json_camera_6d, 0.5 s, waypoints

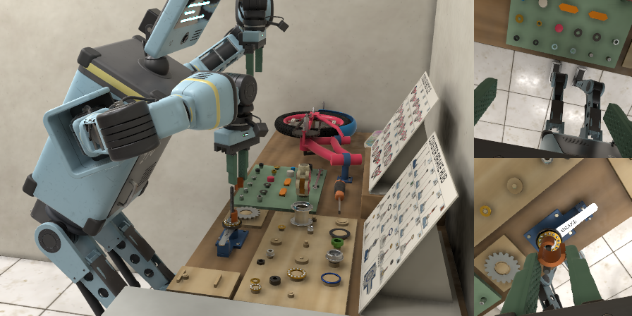R 2 44 1284, 1 95 32, -63 26 -73, 27. L 53 -260 1644, 1 95 32, -25 31 -92, 110. Base. Camera 627, -1 -95 -32
{"right": {"position": [0.002, 0.044, 1.284], "rotation": [0.777, 0.191, -0.600, -0.629, 0.255, -0.734], "gripper": 0.027}, "left": {"position": [0.053, -0.260, 1.644], "rotation": [0.969, 0.071, -0.237, -0.247, 0.308, -0.919], "gripper": 0.110}, "base": [0.000, 0.000, 0.000]}

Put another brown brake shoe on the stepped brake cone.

{"right": {"position": [-0.028, 0.038, 1.319], "rotation": [0.968, 0.072, -0.240, -0.250, 0.312, -0.917], "gripper": 0.000}, "left": {"position": [0.053, -0.260, 1.643], "rotation": [0.969, 0.071, -0.237, -0.247, 0.308, -0.919], "gripper": 0.110}, "base": [0.000, 0.000, 0.000]}
